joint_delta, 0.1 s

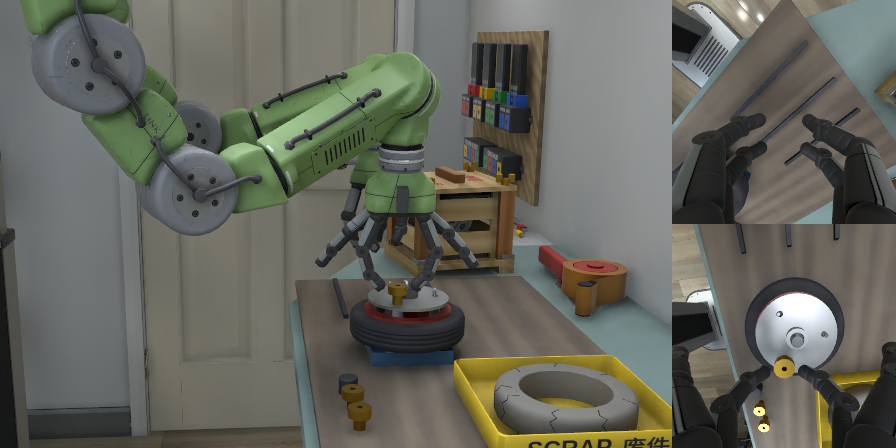R joints -22 11 13 92 120 153 146, 477 -21 127, 0 8 -100, 99 -11 0, 126, tips 19 -102 129, 18 103 128, -18 24 147, -18 -25 147. L joints 4 -7 43 75 56 -143 -84, 488 227 118, 0 0 -100, 72 69 0, 40, tips 18 28 147, 18 -28 146, -18 -28 146, -18 28 146. Torso joints 832. Base. Camera 275 -1089 442, 11 97 -22, 99 -11 1

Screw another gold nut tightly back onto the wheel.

R507467576479431581364500t500500500i500500500m500500500r500499501 L500499501501500500500499i500500500m500500500r500500500 B500500500
